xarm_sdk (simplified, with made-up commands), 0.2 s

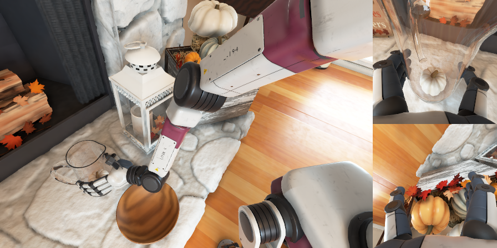R 638 9 693, 0 0 -100, 0 100 0, 126, tips 0 -75 145, 23 74 147, 0 74 147, -23 74 147. L 445 652 347, 39 86 -32, 91 -41 0, 105, tips 0 62 146, 23 -58 148, 0 -61 147, -23 -63 147. Camera 92 468 962, 64 -22 -74, -20 -97 11
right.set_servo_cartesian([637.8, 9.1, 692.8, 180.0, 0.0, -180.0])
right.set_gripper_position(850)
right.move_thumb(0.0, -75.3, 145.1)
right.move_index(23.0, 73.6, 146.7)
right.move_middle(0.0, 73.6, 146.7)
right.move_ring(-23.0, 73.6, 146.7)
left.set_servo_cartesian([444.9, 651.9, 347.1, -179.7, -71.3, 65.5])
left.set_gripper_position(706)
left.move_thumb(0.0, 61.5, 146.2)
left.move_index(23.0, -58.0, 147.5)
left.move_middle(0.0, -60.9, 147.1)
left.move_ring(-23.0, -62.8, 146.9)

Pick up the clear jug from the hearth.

right.set_servo_cartesian([637.4, 8.5, 693.1, 179.9, 0.1, -180.0])
left.set_servo_cartesian([444.8, 651.9, 365.2, -179.5, -71.7, 65.4])
left.set_gripper_position(605)
left.move_thumb(0.0, 35.0, 147.2)
left.move_index(23.0, -46.3, 148.5)
left.move_middle(0.0, -44.9, 148.1)
left.move_ring(-23.0, -45.0, 148.9)
